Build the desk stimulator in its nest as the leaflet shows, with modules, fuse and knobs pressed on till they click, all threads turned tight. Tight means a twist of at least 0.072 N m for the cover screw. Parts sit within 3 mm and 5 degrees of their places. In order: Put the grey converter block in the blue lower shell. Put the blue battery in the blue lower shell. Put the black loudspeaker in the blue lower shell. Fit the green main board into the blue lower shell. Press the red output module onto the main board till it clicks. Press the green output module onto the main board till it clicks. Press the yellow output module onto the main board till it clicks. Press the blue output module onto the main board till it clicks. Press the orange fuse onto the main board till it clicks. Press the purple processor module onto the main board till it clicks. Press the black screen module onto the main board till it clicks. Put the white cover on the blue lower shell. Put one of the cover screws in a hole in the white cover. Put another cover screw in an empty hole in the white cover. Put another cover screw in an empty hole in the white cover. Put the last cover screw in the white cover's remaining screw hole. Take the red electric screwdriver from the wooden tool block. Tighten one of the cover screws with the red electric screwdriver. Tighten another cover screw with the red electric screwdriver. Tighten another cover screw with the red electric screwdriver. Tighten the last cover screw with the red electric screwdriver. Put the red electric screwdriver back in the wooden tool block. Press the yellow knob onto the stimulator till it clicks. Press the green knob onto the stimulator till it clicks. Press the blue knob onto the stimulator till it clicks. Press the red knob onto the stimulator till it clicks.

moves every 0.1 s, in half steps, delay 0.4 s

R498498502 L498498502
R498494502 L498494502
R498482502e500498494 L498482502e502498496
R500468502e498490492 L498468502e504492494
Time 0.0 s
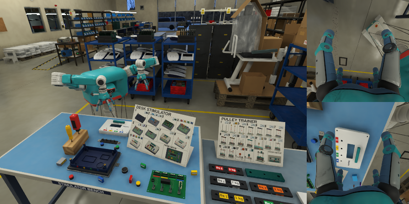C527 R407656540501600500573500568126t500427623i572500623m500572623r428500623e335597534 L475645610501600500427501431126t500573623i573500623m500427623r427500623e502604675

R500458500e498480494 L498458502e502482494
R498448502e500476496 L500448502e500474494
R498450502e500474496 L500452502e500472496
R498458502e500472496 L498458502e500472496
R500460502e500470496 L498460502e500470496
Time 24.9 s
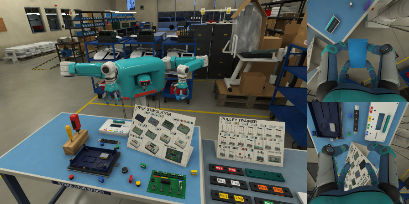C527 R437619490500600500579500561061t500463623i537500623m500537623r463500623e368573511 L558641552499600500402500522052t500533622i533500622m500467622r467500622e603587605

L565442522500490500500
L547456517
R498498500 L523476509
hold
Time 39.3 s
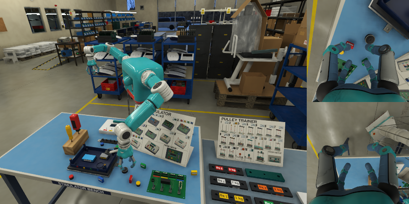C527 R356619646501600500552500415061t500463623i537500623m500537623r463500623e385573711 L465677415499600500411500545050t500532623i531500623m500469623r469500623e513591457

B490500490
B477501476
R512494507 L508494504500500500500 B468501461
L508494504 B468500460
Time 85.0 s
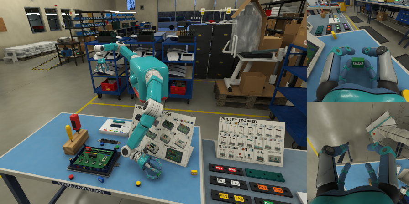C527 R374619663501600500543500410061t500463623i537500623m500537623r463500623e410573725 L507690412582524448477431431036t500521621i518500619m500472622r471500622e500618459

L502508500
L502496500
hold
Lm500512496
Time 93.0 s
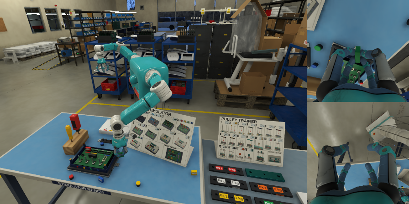C527 R374619663501600500543500410061t500463623i537500623m500537623r463500623e411573725 L450679438499600500583500444013t500512621i514500622m500486622r486500622e512591459

L432512532500516502500
L461516520500506502500
L485516509
L500512502
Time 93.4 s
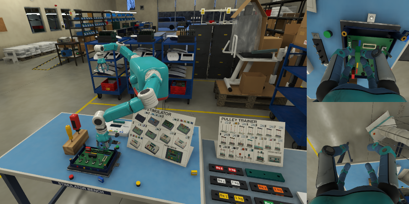C527 R374619663501600500543500410061t500463623i537500623m500537623r463500623e411573725 L425679449500600500558500418013t500512621i514500622m500486622r486500622e494601458

L504508500
L502502500
Lt500473479r539500461
hold
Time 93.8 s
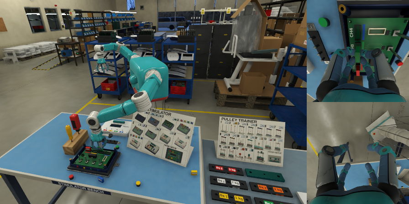C527 R374619663501600500543500410061t500463623i537500623m500537623r463500623e411573725 L417683453500600500554501416013t500512621i514500622m500486622r486500622e485606459

hold
L502498500502500500500
L504498498508500500500
L504498498508500500500
L504500498
L502502500
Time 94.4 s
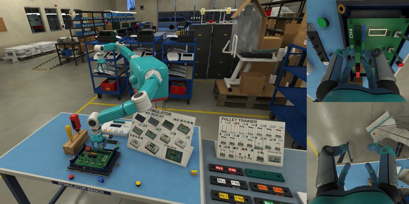C527 R374619663501600500543500410061t500463623i537500623m500537623r463500623e410573725 L417684453499600500554501416013t500512621i514500622m500486622r486500622e485607459

L498506502
L498508502
L500508500
L502508500
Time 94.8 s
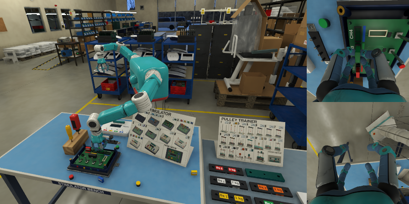C527 R374619663501600500543500410061t500463623i537500623m500537623r463500623e410573725 L418684452499600504554504416013t500512621i514500622m500486622r486500622e485607459

L502510500
L502514498
L502518498
L502520500500500498500
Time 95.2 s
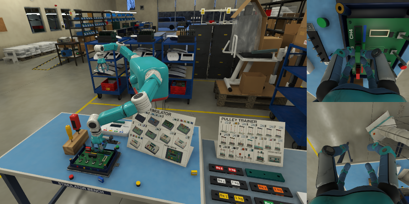C527 R374619663501600500543500410061t500463623i537500623m500537623r463500623e410573725 L417686453499600505554504416013t500512621i514500622m500486622r486500622e485608460

L502522498
L504520500t500472477r539500462
L504526500
hold
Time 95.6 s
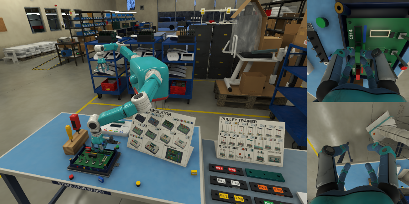C527 R375619663501600500543500410061t500463623i537500623m500537623r463500623e410573725 L417686453499600504554504416013t500512621i514500622m500486622r486500622e485609460

L500500498500500498500
hold
hold
hold
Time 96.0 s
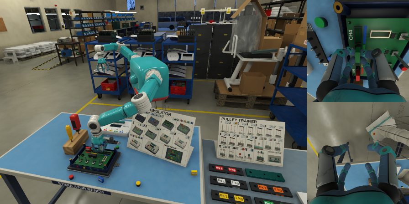C527 R375619664500600500543500410061t500463623i537500623m500537623r463500623e410573725 L417687453498600504554504416013t500512621i514500622m500486622r486500622e484610460

L500502498500500500500
hold
L500498500
hold
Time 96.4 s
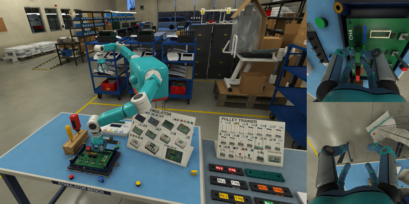C527 R374619663501600500543500410061t500463623i537500623m500537623r463500623e410574725 L417687452499600505554504416013t500512621i514500622m500486622r486500622e484609460

hold
hold
hold
hold
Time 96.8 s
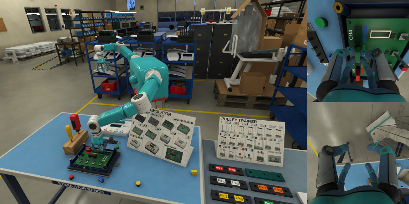C527 R374619663501600500543500410061t500463623i537500623m500537623r463500623e410573725 L417687452499600505554505416013t500512621i514500622m500486622r486500622e484609460

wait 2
Lt500478484i467500474m500532474r533500474
Lt500492495i487500493m500513493r513500493
Lt500501500i501500500m500499500r499500500
Lt500502500i502500500m500498500r498500500
L502498500t500502500i503500500m500497500r496500500
Lt500503500i503500500m500496500r496500500
Lt500506500i506500500m500494500r494500500
Lt500508501i507500501m500493501r494500501
Lt500505501i505500501m500496501r496500501
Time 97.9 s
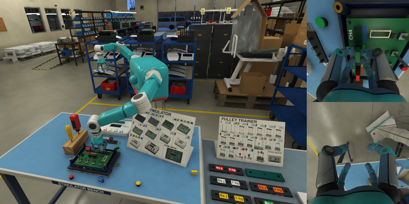C527 R374619663501600500543500410061t500463623i537500623m500537623r463500623e410573725 L417687452499600505554504416018t500515622i516500622m500484622r484500622e484609460

Lt500502501i502500501
L502492500
L510468499
L526442494
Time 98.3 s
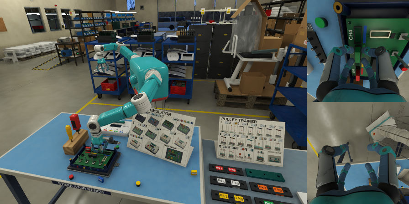C527 R374619663501600500543500410061t500463623i537500623m500537623r463500623e410573725 L417687452499600505554504416031t500522622i522500623m500478622r478500622e484609460

L563440482500498500500
L600456474500494498500
L620476469500492498500
L626490468500492500500
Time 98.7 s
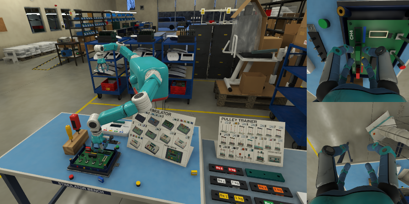C527 R374619663501600500543500410061t500463623i537500623m500537623r463500623e410573725 L418683452499600505554504416033t500523623i523500623m500477623r477500623e486608459

L626496468500492500500
L626498468498492500500
L626500466498492500500
L626502466500492498500
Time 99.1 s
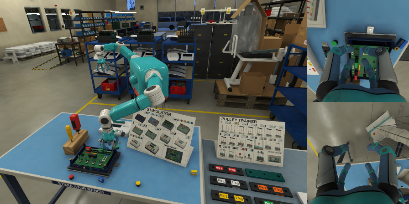C527 R374619663501600500543500410061t500463623i537500623m500537623r463500623e410573725 L440675446500600504557504418033t500523623i523500623m500477623r477500623e503597458

L624506468500492498500
L626510468498492500500
L626512468498492500500
L626514468498490498500
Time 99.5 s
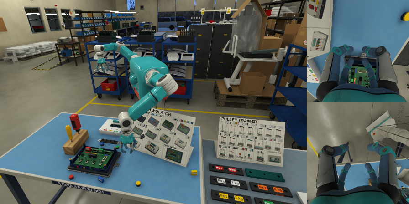C527 R374619663501600500543500410061t500463623i537500623m500537623r463500623e410573725 L468675439500600503562503422033t500523623i523500623m500477623r477500623e520583462

L624516468498492498500
L624516466498492500500
L624516468498492500500e514510501
L626516468498492498500
